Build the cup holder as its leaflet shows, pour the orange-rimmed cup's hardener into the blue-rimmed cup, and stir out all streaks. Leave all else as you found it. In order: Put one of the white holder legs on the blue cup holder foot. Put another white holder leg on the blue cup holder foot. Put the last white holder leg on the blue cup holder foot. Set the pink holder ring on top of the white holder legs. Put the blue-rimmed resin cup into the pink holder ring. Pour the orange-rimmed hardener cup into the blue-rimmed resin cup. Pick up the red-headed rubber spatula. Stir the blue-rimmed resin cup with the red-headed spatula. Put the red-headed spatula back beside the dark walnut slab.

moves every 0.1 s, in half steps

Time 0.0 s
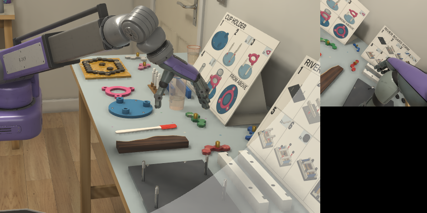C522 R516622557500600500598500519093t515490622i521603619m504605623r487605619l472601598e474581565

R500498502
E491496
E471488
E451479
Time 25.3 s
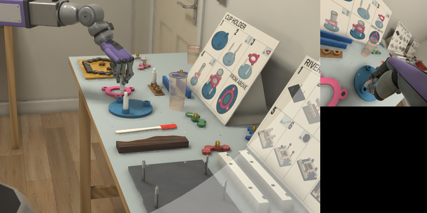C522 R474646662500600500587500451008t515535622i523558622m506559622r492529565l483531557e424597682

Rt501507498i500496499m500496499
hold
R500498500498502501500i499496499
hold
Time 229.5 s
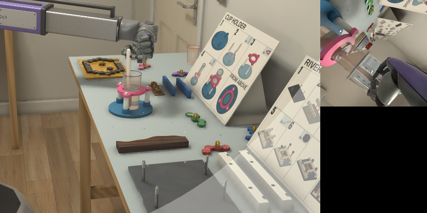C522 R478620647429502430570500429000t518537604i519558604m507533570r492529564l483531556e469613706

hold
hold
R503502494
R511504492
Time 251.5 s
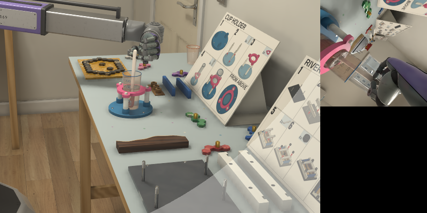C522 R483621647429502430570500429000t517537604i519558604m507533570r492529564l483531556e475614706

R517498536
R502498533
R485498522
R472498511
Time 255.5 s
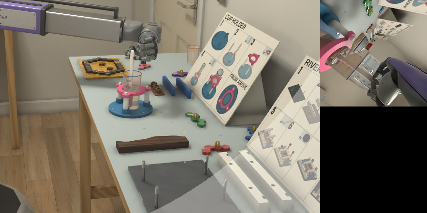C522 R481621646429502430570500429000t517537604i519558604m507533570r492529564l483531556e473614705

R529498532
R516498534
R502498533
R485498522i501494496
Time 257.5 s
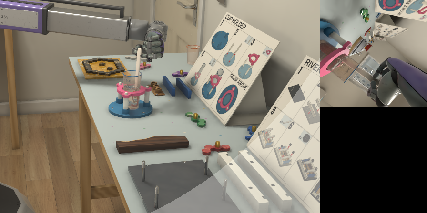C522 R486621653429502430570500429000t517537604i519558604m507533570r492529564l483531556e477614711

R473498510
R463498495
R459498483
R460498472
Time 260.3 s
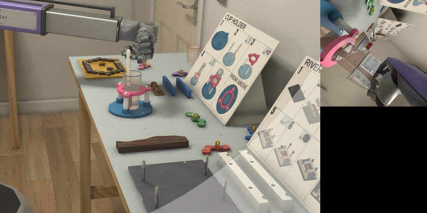C522 R478621647429502430570500429000t518537604i519558603m507533570r492529564l483531556e469614706

hold
hold
hold
R505488504
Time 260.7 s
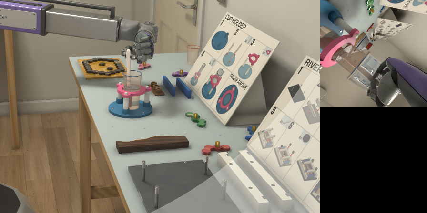C522 R478621647429502430570500429000t518537604i519558603m507533570r492529564l483531556e469614706

R510476510
R514464513
R511454512
R506442506
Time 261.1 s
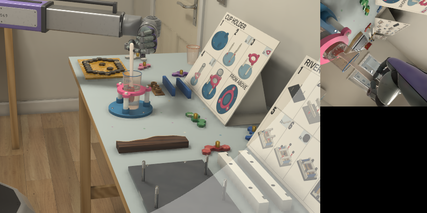C522 R481615650429502430570500429000t518537604i519558603m507533570r492529564l483531556e472609708

R501434502
R498428501
R497426499
R497424499
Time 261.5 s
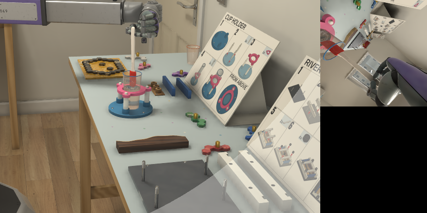C522 R481603650429502430570500429000t518537604i519558603m507533570r492529564l483531556e472597708

R497428499
R497438499
R497452499
R497472499
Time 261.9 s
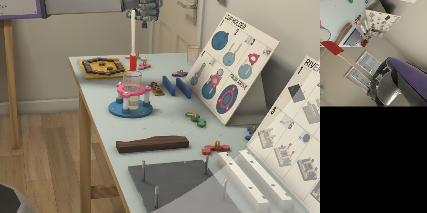C522 R481590650429502430570500429000t518537604i519558603m507533570r492529564l483531556e472587708

hold
R497496499
hold
hold
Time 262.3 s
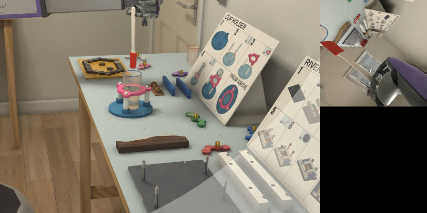C522 R481588650429502430570500429000t518537604i519558603m507533570r492529564l483531556e472586708

hold
hold
hold
hold
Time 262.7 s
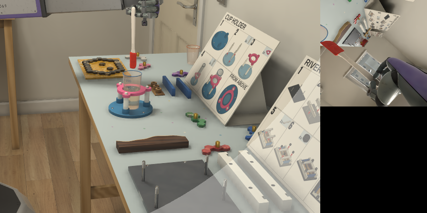C522 R481588650429502430570500429000t518537604i519558603m507533570r492529564l483531556e472586708

hold
hold
hold
hold
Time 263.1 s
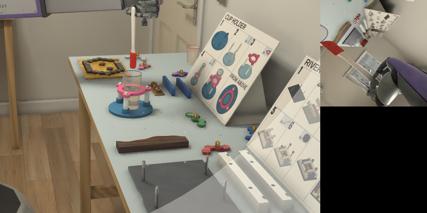C522 R481588650429502430570500429000t518537604i519558603m507533570r492529564l483531556e472586708

R501492481507504492500
R505488459516506483500
R509494432524510473500
R507506417529514466500
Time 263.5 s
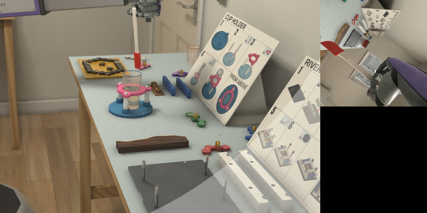C522 R482587645428512432568500427000t518537604i519558603m507533570r492529564l483531556e475580701

R503528417532516462500
R495548423533514460500
R487564434531514456500
R483572439529514457500
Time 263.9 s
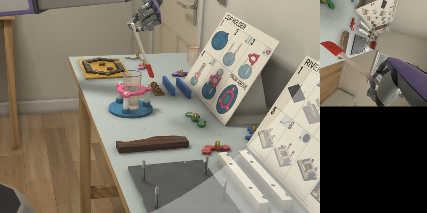C522 R483596630428543446560500420000t518537604i519558603m507533570r492529564l483531556e476575683

R481576444529514457500
R481578447528514455500
R480580450526514455500
R477584449526514455500
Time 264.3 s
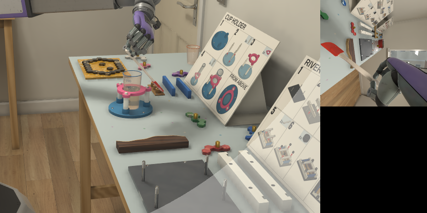C522 R480614618443574466550500414000t518537604i519558603m507533570r492529564l483531556e469578667

R474586448525516453500
R474586448523516454500
R474586448522514452500
R475590450520514453500
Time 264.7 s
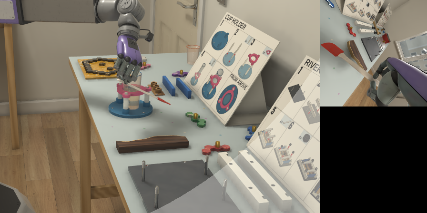C522 R477631610462591483542500409000t518537604i519558603m507533570r492529564l483531556e457587652

R474594448519516451500
R476594451517514452500
R479588461514512458500
R486578474508510468500
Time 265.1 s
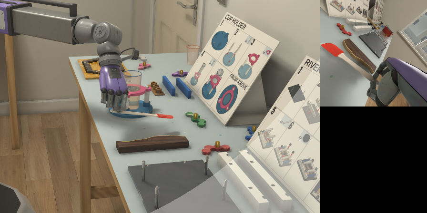C522 R474652600495600499532501405000t518537604i519558603m507533570r492529564l483531556e443601640

R491570487504506482500
R495562496
R498546501
R498530501
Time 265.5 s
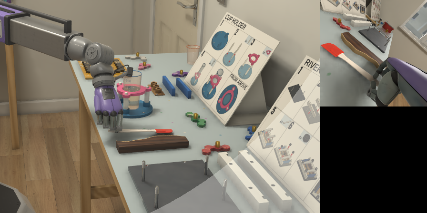C522 R473665598503600501529500404000t518537604i519558603m507533570r492529564l483531556e439613638

R498520501
R498516501
R500510500
hold
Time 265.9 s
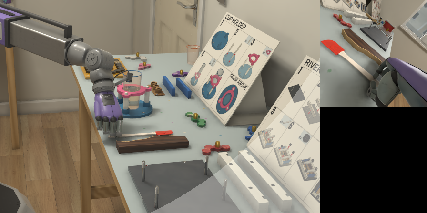C522 R473668598503600501529500404000t518537604i519558603m507533570r492529564l483531556e439616638

hold
hold
R498500501500498500500t498502498
Rt499501499i500498499
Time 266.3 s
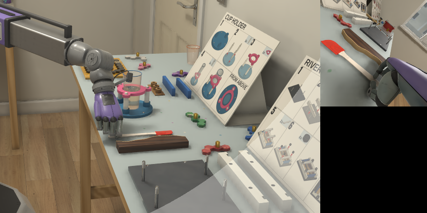C522 R473668598503600501529500404000t518537604i519558603m507533570r492529564l483531556e439616638

R500500500500496500500t500499500i500501500r500500501l499500500
Rr500499500l501500500
R498500501500496500500t500499500r500500499l501500500
R498496501t500498500i500501501r500500499l501500500
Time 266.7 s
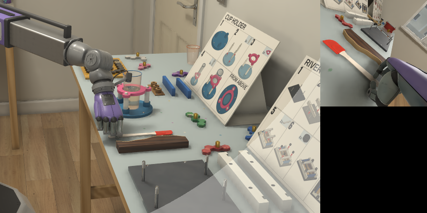C522 R473668598503600501532500405000t518536603i519559603m507533570r493529564l483531556e439616638

R498482501t500497501i499503501
R500464500t500494501i499507502m500500503r500500502l500500502
R498448501500502500500t500492500i499510501m500502505r500499505l500500505
R495436503m500502508r499501509l500500510
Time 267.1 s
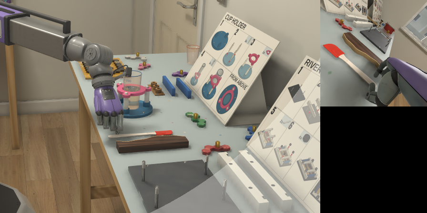C522 R473664598503600501532500405002t518531604i518564605m507533572r493529565l483531557e439611638

R484424513i499504500m499502512r499501508l500500506
R472418524500502500500m499502510l500501507
R462416531m500501506r500501503l500501506
R460424535500502500500m500501503r500501503l500501505
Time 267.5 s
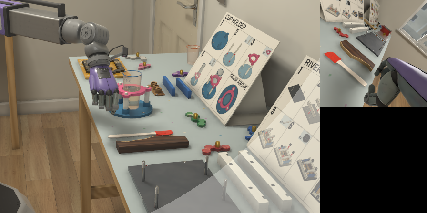C522 R469647602503600501531500405012t518526604i517570605m506535584r492530575l482531567e434598641

R466440530t499500500m500501502r500501503
R476458522500502500500r499501502l500501502
R487476509
hold
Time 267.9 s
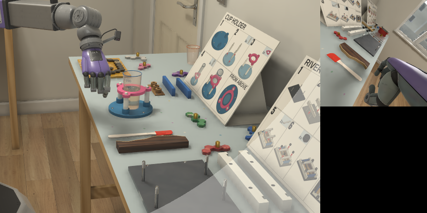C522 R463638606504600501530500404012t517526604i517570605m506536586r491531578l482532570e429591646

Rm500500501
hold
hold
hold
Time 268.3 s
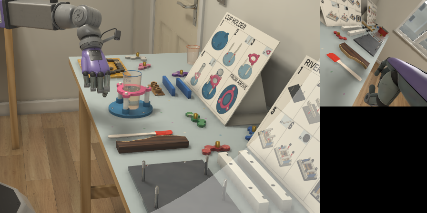C522 R463638606503600501530500404012t517526604i517570605m506536587r491532579l482532570e429591646

hold
R499498503
hold
hold
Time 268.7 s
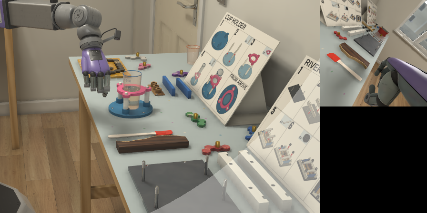C522 R463638606503600501530500405012t517526604i517570605m506536587r491532579l482532570e429591646

hold
hold
hold
hold
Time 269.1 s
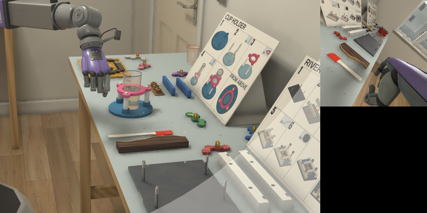C522 R463638606503600501530500404012t517526604i517570605m506536587r491532579l482532570e429591646

hold
hold
hold
hold
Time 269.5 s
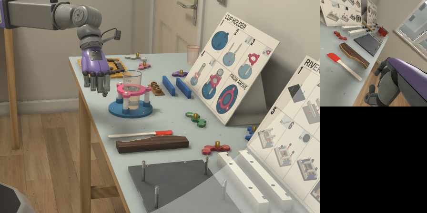C522 R463638606503600501530500405012t517526604i517570605m506536587r491532579l482532570e429591646

hold
hold
hold
hold
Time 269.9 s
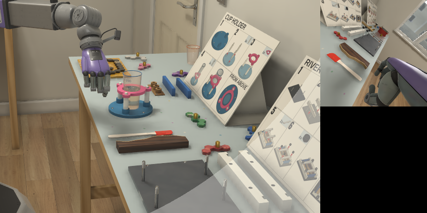C522 R463638606503600501530500405012t517526604i517570605m506536587r491532579l482532570e429591646

done
